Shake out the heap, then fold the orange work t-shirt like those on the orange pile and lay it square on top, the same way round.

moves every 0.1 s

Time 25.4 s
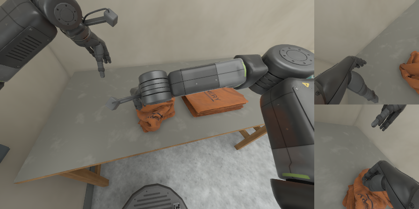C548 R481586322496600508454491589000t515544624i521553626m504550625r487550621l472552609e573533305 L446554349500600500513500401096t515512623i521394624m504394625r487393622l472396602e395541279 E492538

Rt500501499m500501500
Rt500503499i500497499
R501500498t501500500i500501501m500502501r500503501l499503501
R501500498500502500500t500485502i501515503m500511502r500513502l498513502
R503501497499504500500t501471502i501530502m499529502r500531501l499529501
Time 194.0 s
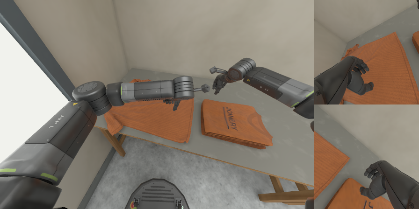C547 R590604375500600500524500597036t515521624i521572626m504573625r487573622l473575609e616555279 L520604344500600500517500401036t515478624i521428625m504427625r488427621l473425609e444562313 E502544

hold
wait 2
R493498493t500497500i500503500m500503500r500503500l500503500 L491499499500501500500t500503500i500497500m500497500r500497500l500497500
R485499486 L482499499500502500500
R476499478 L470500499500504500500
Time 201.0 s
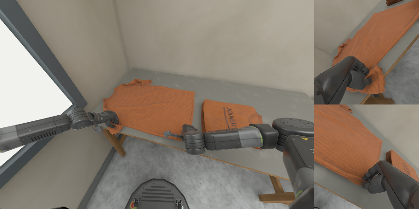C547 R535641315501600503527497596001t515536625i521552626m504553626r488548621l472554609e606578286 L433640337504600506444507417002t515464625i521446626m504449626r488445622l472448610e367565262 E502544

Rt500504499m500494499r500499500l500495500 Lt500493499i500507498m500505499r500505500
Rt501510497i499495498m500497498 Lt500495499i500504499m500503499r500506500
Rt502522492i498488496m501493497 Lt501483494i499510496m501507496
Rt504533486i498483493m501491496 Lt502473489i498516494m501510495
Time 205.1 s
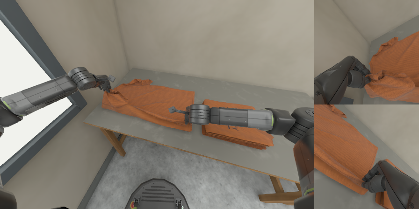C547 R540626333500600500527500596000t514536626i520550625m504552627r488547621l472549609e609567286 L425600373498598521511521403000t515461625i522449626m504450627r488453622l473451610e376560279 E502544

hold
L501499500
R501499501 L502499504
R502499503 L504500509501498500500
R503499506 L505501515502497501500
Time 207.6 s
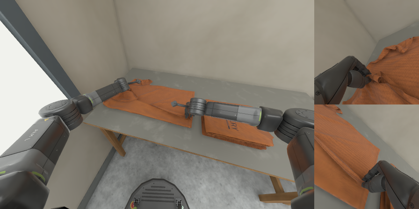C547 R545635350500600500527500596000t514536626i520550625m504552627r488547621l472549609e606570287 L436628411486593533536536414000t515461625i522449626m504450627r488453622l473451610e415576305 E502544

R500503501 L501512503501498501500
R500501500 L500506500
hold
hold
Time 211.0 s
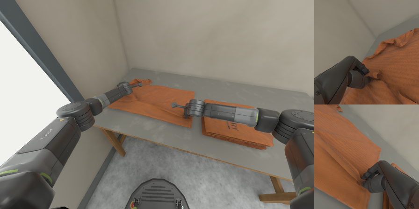C547 R546638351500600500527500596001t515540624i523554626m504557626r487556623l471557610e605571287 L436637413485594531541534416000t515459623i521445626m503445626r487443622l470442611e423580306 E502544

R500496502t500475500i498521499m500519499r501517500 L499495500t500524501i500481500m501480500r501485500
R500495502t499484501i499513499r501508498l502511499 L500495500t500515500i500488499m500491498r501491499l501492499
R500495502t500495500i499505500m500503500r501504499l501504499 L500495500t500504500i500495499l501497499
R501495501t500501500 L500494499m500501499
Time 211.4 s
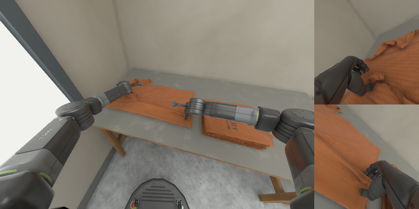C547 R546637352500600500527500596044t515517625i521576625m504576625r488574622l472577610e605570288 L436636413485594531541534416040t515481624i521427625m504426625r488427622l472425610e423579306 E502544

R501496501 L499495499r500499500
R501496501t500501500m500499500 L500495500
R500495502 L500495500
R500495502 L500495500
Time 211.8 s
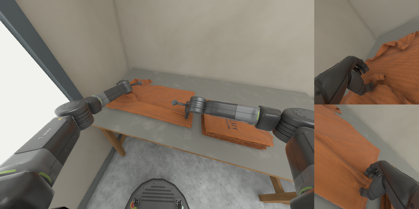C547 R546635353500600500527500596042t515518624i521576626m504575626r488576622l472578609e605570288 L436634414485594531541534416038t515480624i521427625m504427625r488427622l472425609e423578307 E502544

hold
hold
hold
R501494502 L500493498499501499500
R502488506 L501486498498503499500
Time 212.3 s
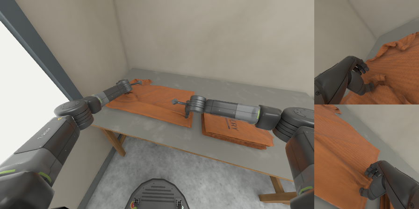C547 R546634354500600500527500596042t515518624i521576626m504575625r488576622l472578609e605569288 L436633414485594530541533415038t515480624i521427625m504427625r488427622l472425609e422578307 E502544

R503481510 L503477499498505499500
R503477513 L505473498497506498500
R505474516 L506471496496508498500
R506475516 L509473494495510498500e487483500
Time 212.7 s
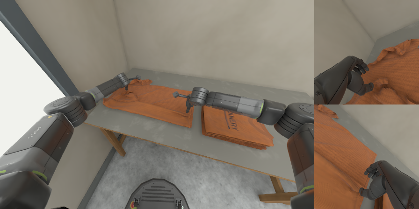C547 R548626359500600500527500596042t515518624i521576626m504575625r488576622l472578609e605565289 L437623413490596527535529411038t515480624i521427625m504427625r488427622l472424609e417573306 E502544

R506476517 L511473491495512499500
R505476517 L514475489495512499500
R506476516 L515477486494512499500
R506479515 L516479486495511498500
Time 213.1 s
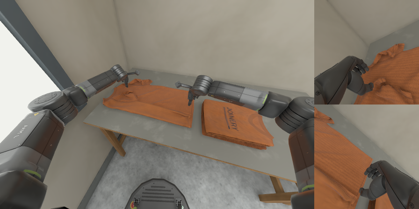C547 R550617366500600500527500596042t515518624i521576626m504575625r488576622l472578609e604560290 L443614409495598521520522404038t515480624i521427625m504427625r488427622l472424609e411567306 E502544

R505484512 L514483488496509499500
R503488508 L511489490497506499500
R502493504 L506494494
hold
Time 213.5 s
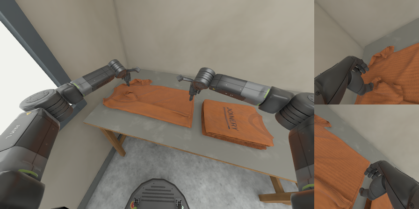C547 R552612370500600500527500596042t515518624i521576626m504575625r488576622l472578609e603558291 L448609405498598517511517402038t515480624i521427625m504427625r488427622l472424609e409565305 E502544

R500499499
hold
hold
B503500497
B513499489
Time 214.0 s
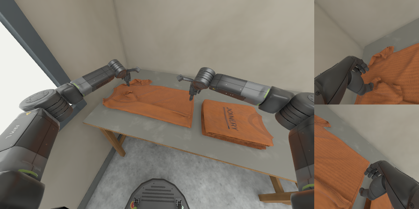C547 R552611371500600500527500596042t515518624i521576626m504575625r488576622l472578609e603558292 L448609405498598517511518402038t515480624i521427625m504427625r488427622l472424609e409565305 E502544

L500499500500501500500 B527498478
B539497468
B545497463
B547497461
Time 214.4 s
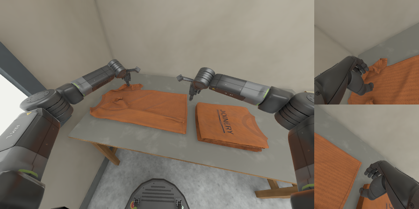C547 R552612371500600500527500596042t515518624i521576626m504575625r488576622l472578609e602558290 L448610405499599517510517402038t515480624i521427625m504427625r488427622l472424609e408565301 E502544

B541497466
B531498474
B516499486
hold
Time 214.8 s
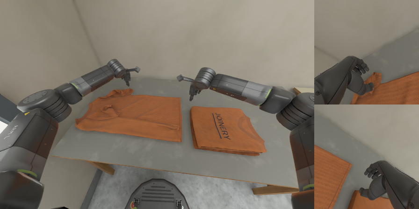C548 R552612369500600499527501596042t515518624i521576626m504575625r488576622l472578609e603558289 L447609404498599517510517402038t515480624i521427625m504427625r488427622l472424609e407564302 E502544

hold
hold
hold
hold
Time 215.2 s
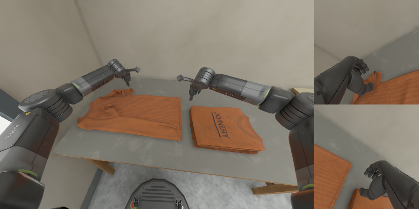C547 R552612371500600500527500596042t515518624i521576626m504575625r488576622l472578609e603558292 L448609405498598517510517402038t515480624i521427625m504427625r488427622l472424609e409565305 E502544

hold
hold
hold
hold
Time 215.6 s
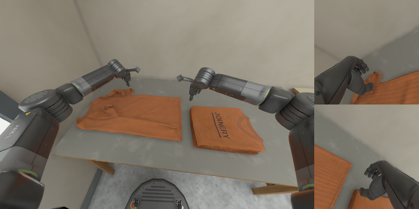C547 R552612370500600500527500596042t515518624i521576626m504575625r488576622l472578609e603558291 L448609405498598517510517402038t515480624i521427625m504427625r488427622l472424609e409565305 E502544

hold
R496503505500499500500 L497502500t500503500i500497500m500497500r500497500l500497500
R492507511500498500500 L493505500499500500500
R487511519500497500500 L487509500498500500500m500497500r500497500l500497500
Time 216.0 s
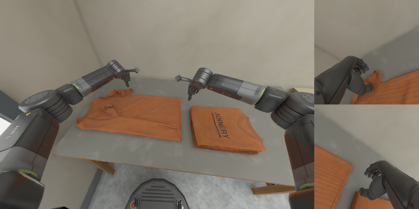C547 R550614373500600500525500597042t515518624i521576626m504575625r488576622l472578609e601559293 L446611405498599516510516402043t515482624i521424625m504424625r488424622l472422609e408565305 E502544

R484513524501496500500 L483510501498500500500
R482515526501495500500 L481512501498500500500
R482516526501495500500 L481512500498500499500
R482516527501496500500 L483513500498500499500
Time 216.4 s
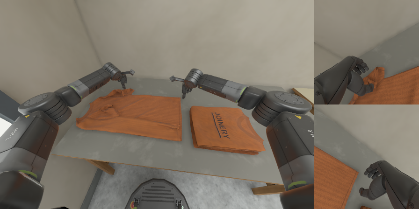C547 R543621384500600500519500598042t515518624i521576626m504575625r488576622l472578609e591562299 L438616406499599513510513401044t515483624i521424625m504424625r488423622l472421609e407567304 E502544

R482515527502496500500 L483512500497500500500
R483515527502495500500 L482512501
R484515525501495500500 L483511500498500500500
R486512521501497500500 L486510500498500500500
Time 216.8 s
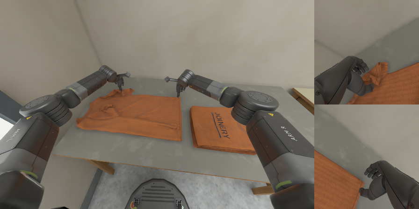C547 R536627395500600501513499599042t515518624i521576626m504575625r488576622l472578609e577566304 L431621406499600510510510401044t515483624i521424625m504424625r488423622l472421609e407569303 E502544

R490508515501498500500 L490506500
R495504507 L495502499
R499500502
L501498498500500500500
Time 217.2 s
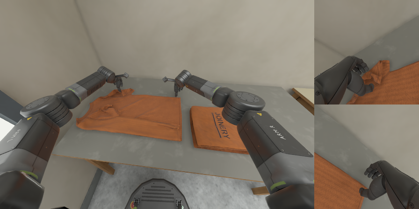C547 R534629399500600501511499599042t515518624i521576626m504575625r488576622l472578609e570568305 L429623406499600509510509401044t515483624i521424625m504424625r488423622l472421609e407570303 E502544

hold
L501499499
R501500498t500501500i500498500r500496500l500496500 L502501500500499500500t500497500r500501500l500501500
R503501498t500509499i500494499m500497499 L503503500500496500500t501493499i500503500m500502500
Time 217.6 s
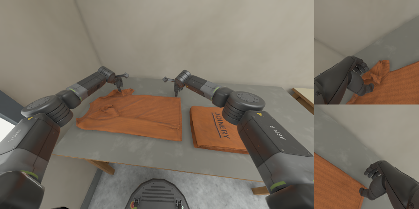C547 R534629399500600501512499599041t515519624i521575626m504575625r488574622l472576609e570568305 L430624407499600509511509401043t515481624i521424625m504424625r488424622l472422609e407570303 E502544

R505504498t500502500i500497500m500497500r500498500l500498500 L504507501500493500500t500498500i500501500m500501500
R506506498499500500500t500506499i500496499r500499500l500499500 L505511502500490500500t500501500i500501500m500501500r500501500l500501500
R506508497t501514497i500492498m500495499 L505514502500488500500
R505509497499500501500t500502500i500498500m500499500 L505515501500487500500
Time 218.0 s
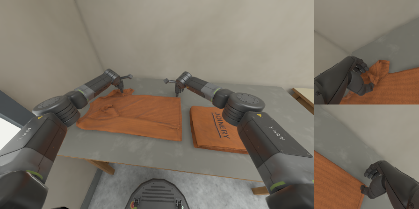C547 R536632398500600500512500599024t516530623i521567624m504570625r488572621l472574609e571569305 L431629408498600508525508404041t515481624i521425625m504425625r488425622l472423609e412572305 E502544

R505510497t500496501i500502501 L503515501500488500500
R504511498499500500500t499491502 L502516500500490501500
R502512499 L501515500501492501500
R500512499499500500500 L501516499501495500500
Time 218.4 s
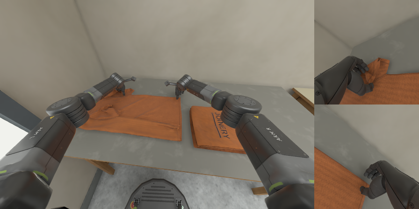C547 R537638398500600499511501599033t515523625i521571626m504571625r488572621l472574609e570572304 L431636409497600508538509408041t515481624i521425625m504425625r488425622l472423609e419575306 E502544

R500512498 L501514499500497500500
R501509498 L501510499
R501505499 L501505499500499500500
R501501499 L500502498
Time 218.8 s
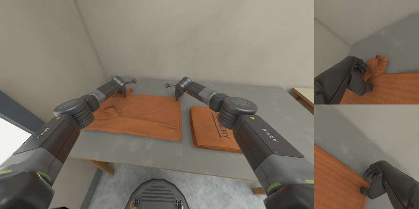C547 R537641398500600499512501599034t515522625i521571626m504571625r488572621l472574609e568574304 L432640409497600508540509409041t515481624i521425625m504425625r488425622l472423609e423577307 E502544

hold
hold
hold
hold
R501501497t500506500i500494500m500495500r500495500l500495500 L500499500t500496500i500504500m500505500r500505500l500505500
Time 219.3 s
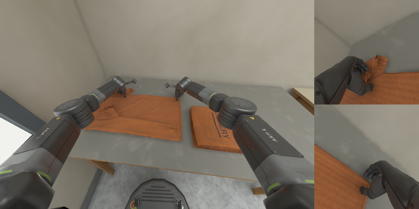C547 R537641398500600498512502599034t515522625i521571626m504571625r488572621l472574609e568574305 L432640409497600508540509409041t515481624i521425625m504425625r488425622l472423609e423577307 E502544

R500501496 L500499501
Rt500506500i500494500m500495500r500495500l500495500 L500499501i500504500r500505500l500505500
R501501497t500506500i500494500m500495500r500495500l500495500 L500499501t500496500i500504500m500505500r500505500l500505500
R501501496t500506500i500494500m500495500r500495500l500495500 L499499502i500504500r500505500l500505500
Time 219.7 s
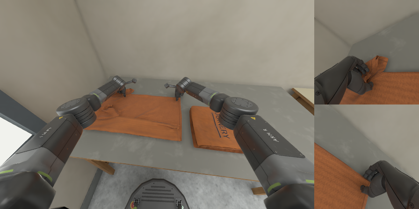C547 R537641397500600498512502599022t515527625i521563626m504565625r488565622l472567609e569574305 L431640410497600508540508409031t515477624i521431625m504431625r488431622l472430609e425577308 E502544

R501501496t500506500i500494500m500495500r500495500l500495500 L499499502t500496500i500504500m500505500r500505500l500505500
R501501496t500507500i500493500m500495500r500495500l500494500 L499499502t500496500i500504500m500505500r500505500l500505500
Rt500507500i500493500m500495500r500495500l500494500 Lt500496500i500504500m500504500r500505500l500505500
R501501496t500507499i500493499m500495500r500495500l500494500 L500499501t500496500i500504500m500505500r500505500l500505500
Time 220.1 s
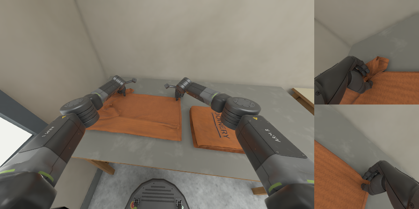C547 R537641397500600498512502599009t515533625i521555626m504559625r488559622l472560609e570573304 L431640411497600508540509409022t515473624i521435625m504436625r488438622l472436609e428577308 E502544

R501501496t500508499i500493499m500495500r500495500l500494500 L499499502t500495500i500504500m500505500r500505500l501505500
R501501496t500508499i500493499m500495500r500495500l500494500 L499499502t500495500i500504500r500505500l501505500
Rm500495500r500495500l500494500 L499499501t500494500i500504500m500505500r500505500l500505500
R501501496t500507500i500495499m500494500r500495500l501494500 L499499501t500494499i500504500m500505500r500505500l500505500
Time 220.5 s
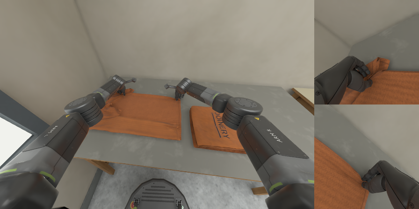C547 R537641396500600499511501599000t515537625i521551626m504553626r488553622l472553609e571573304 L430640412497600508540508409014t515469625i521440625m504442625r488444622l472442609e431576309 E502544

R501501496t500503499i500497499m500494499r500495500l501495500 L499499501t500493499i500504500r500505500l500505500
Rt501504499m500496499r500494500 Lt500493499i500504500m500505500r500505500l500505500
Rt502515495i498490497m501496498r500496500 Li500504500m500505500r500505500l500505500
Rt503526489i498485493m501494496 Lt500494500i500505500m500505500r500505500l500505500
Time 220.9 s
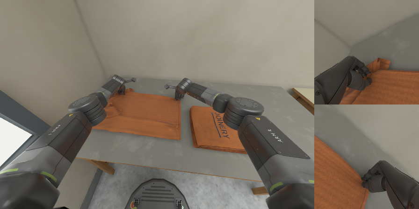C547 R537641395500600499511501599000t515538625i521551626m504550626r488547622l473549609e572573304 L430640413497600508540509409005t516466625i521444626m504447625r487450622l472448609e435575310 E502544

Rt504534484i497480491m501492495 Lt499494500i500505500m500505500r500504500
Lt499498500i500506500m500505500
R501501498 Li500507499m500505500
Lt500493498i500505498m500502499
